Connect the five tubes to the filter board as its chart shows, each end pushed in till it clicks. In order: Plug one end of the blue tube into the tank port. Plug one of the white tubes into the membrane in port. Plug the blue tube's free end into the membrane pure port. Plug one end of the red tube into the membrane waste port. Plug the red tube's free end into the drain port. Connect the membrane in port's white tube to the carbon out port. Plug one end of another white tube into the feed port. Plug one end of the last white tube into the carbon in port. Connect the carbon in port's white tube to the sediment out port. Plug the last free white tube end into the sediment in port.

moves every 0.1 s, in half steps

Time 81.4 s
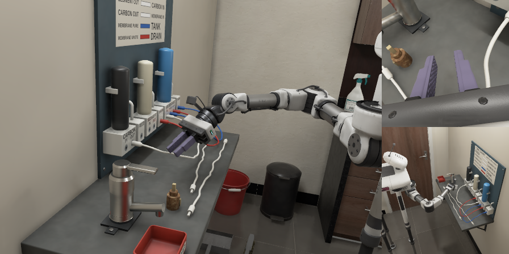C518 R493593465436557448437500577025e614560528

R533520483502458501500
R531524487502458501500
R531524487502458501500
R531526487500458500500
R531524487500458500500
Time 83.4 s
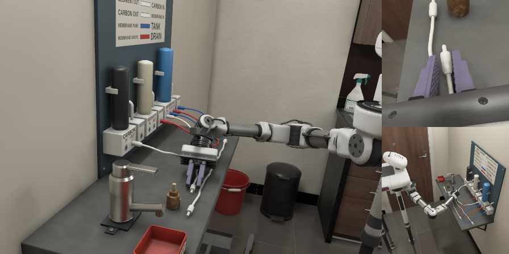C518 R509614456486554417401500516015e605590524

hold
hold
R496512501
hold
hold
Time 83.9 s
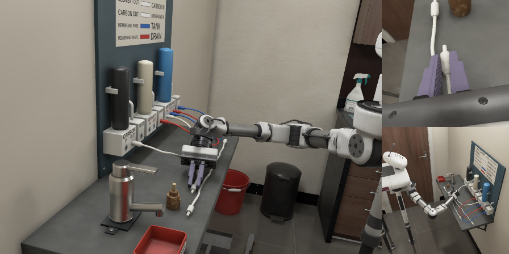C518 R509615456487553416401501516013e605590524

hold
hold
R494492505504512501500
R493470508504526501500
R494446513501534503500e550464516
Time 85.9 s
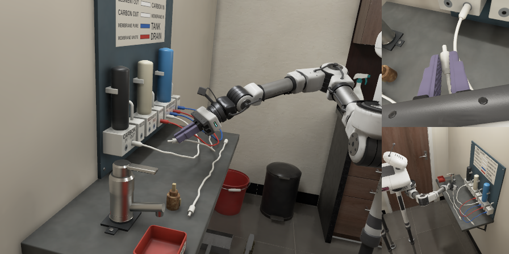C518 R495586477420554474469500595013e624536524

R472492541499540502500e482546515
R471490543497542501500
R471494543497542501500
R468500540500540500500
R460512540500538500500
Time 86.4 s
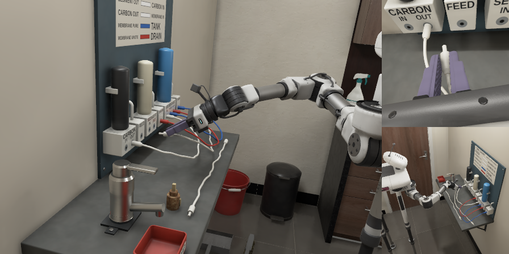C518 R487585487416554502503500600013e617545526

R454524538500536500500
R454534532500530500500
R459534523500522500500
R475522513
R491508503500504500500
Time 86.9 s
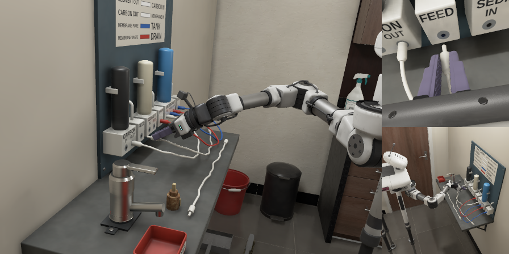C518 R476592494418554521525500597013e603553526

hold
hold
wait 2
R501500503
R501498503
hold
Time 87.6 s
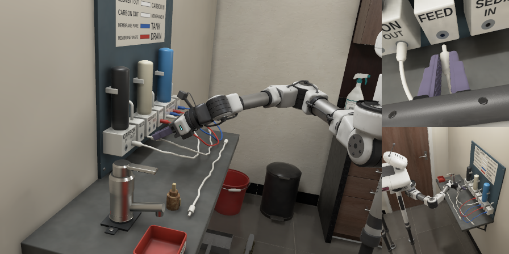C518 R477592494418554521525500597013e603553526

hold
hold
R486500504
R475498507e482498496
R475498507e482496496
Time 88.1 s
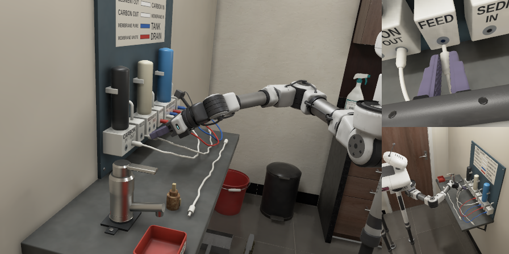C518 R473591495418554521525500597013e601553525

R484500503e487494496
R489502503
R491504503
R489502503
R488500505
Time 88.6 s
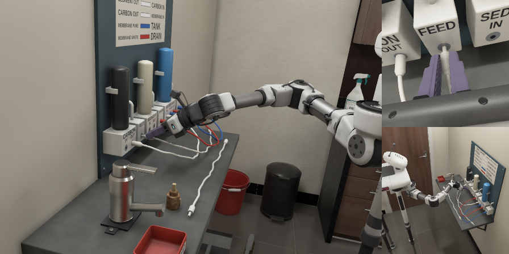C518 R471592496418554521525500597013e599553525

R486498506
R481498507501500503500
R478500510
R476500509
R473500512
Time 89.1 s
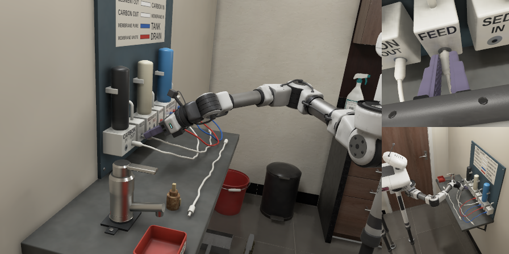C518 R469592496419555521525500597013e597553524

R469502513
R468502515502502507500
R468502515
hold
R475502511
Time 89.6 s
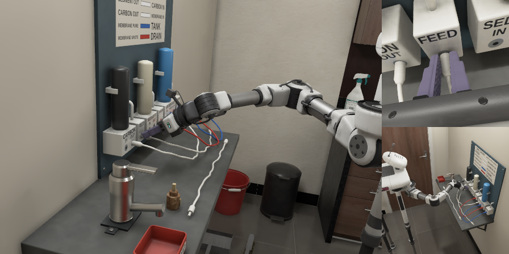C518 R468592497419555521525500597013e596553524

R490500505503500505500
R504498499501500504500
R507498498
R507498498
hold
R507498498
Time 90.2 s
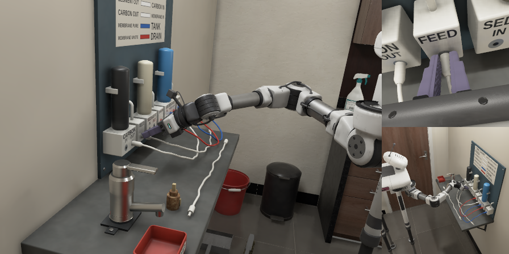C518 R468592497418553521525500597013e597554524

hold
R503498499
R500498500501500498510e495486496
R500498500501500498507e497486497
hold
hold
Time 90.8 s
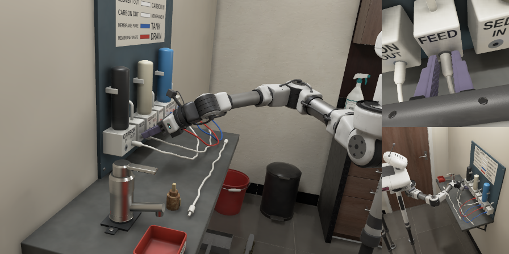C518 R468591497418554521525500597020e596552524

R503500499
R519506493499502496500
R537512489497502491500
R532508491
R514504496
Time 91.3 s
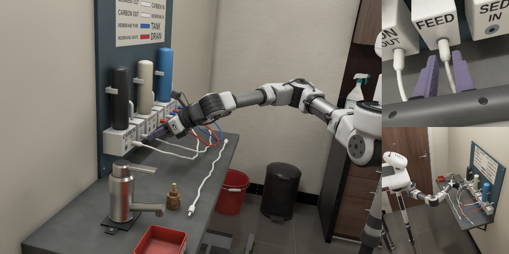C518 R473593495421557521526500597020e599551525

hold
hold
R500500500500500500480
hold
hold
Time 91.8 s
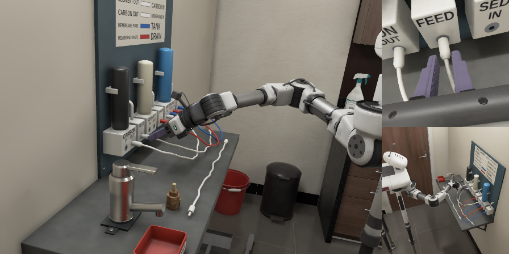C518 R473593495421557521526500597012e599552525

hold
hold
hold
R496504501
R488504505
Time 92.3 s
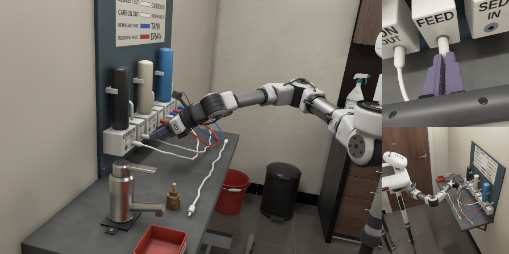C518 R474593495421557521526500597004e599551525

R481504507
R476502509
R472502510501502503500
R471502512
R472504516
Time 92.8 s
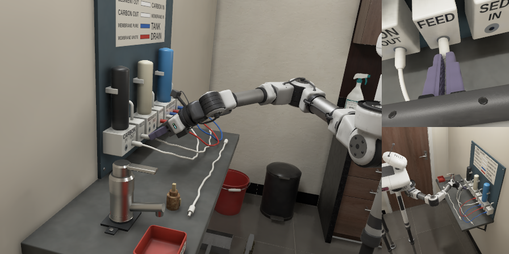C518 R473592495422559521526500596004e598551524

R474508517
R474510515
R474510510
R472510508
R472510510
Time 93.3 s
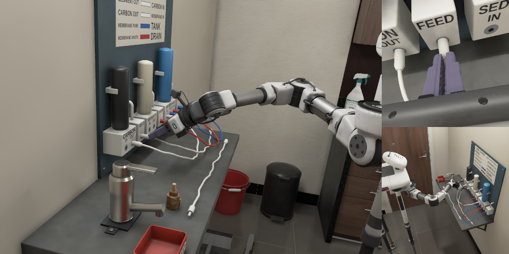C518 R473592495422558522526500596004e598551524

R475508511501500504500
R486506506
R498504499501500503500e504500501
R501504498e504496501
hold
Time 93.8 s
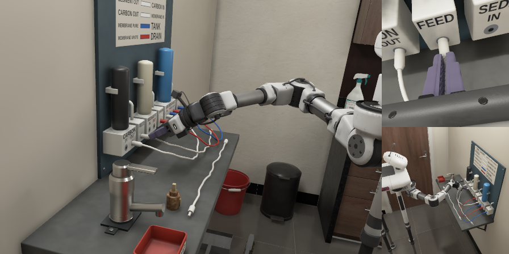C518 R473592495421557522526500596004e599551525

hold
hold
hold
R498504499499500497521
hold
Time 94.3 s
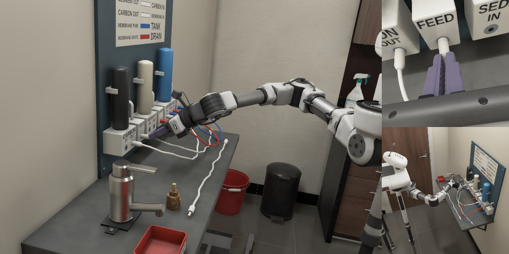C518 R473592495421557522526500596004e599551525

hold
R498502499500500500500
R500500500
hold
R515488492500494500500
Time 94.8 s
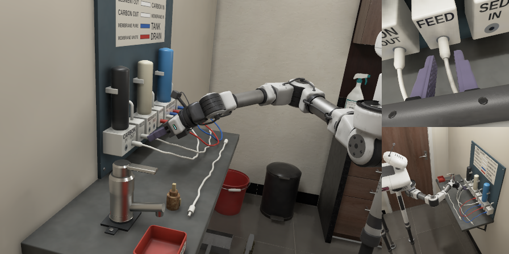C518 R473593495421557522526500596025e599551525

R538468479500484500500
R556456463500474500500
R559458447500466500500e566464502
R547474437500462500503e555468499
R536486434502460501500e539478498
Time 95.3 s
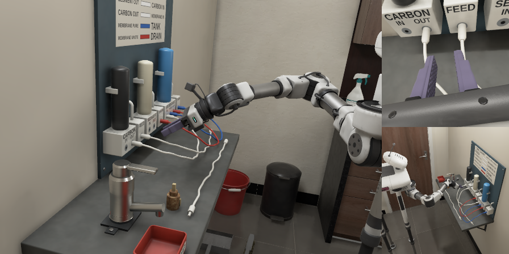C518 R485584485418557503504500600025e612544526

R526496433500460500500e526484498
R522498431500460500500e516484497
R522502431500458500500e513486498
R524502432500458500500e507490498
R524502432500460500500
